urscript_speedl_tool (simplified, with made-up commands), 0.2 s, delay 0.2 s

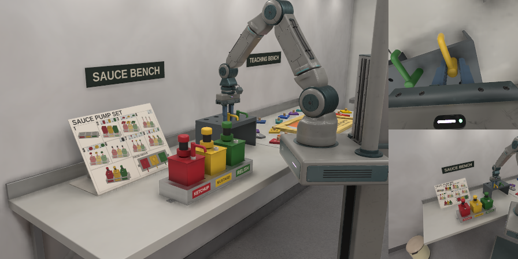R 154 385 1705, 0 100 0, -82 0 -58, 22. Base. Camera 564, 0 25 97, 100 1 0

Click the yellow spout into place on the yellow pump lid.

speedl(in_tool([0.000, 0.000, -0.032, 0.00, 0.00, 0.00]), a=5)
rq_move(255)
set_base([0.000, 0.000, 0.00])
